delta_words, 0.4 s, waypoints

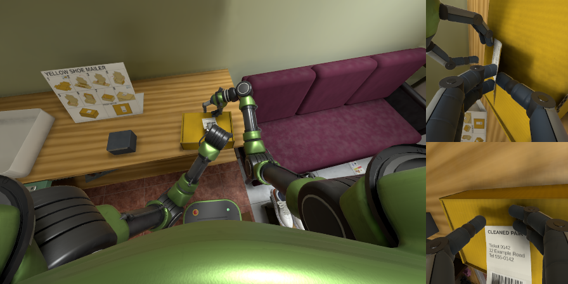R -21 654 522, -47 88 5, 88 47 0, 32, tips 0 -23 145, 12 23 147, -12 28 147. L -9 635 405, -15 52 84, 8 86 -51, 0, tips 0 6 145, 12 -7 147, -12 -8 147. Base. Camera 775, 0 89 45, 100 0 0

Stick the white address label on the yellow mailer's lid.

R left 2 down 4 away 1 tipaway 0 close 2t500500500i500500500m500498500 L left 4 up 16 away 23 tipaway 1 open 1t500490495i500508496m500508496 B500500500
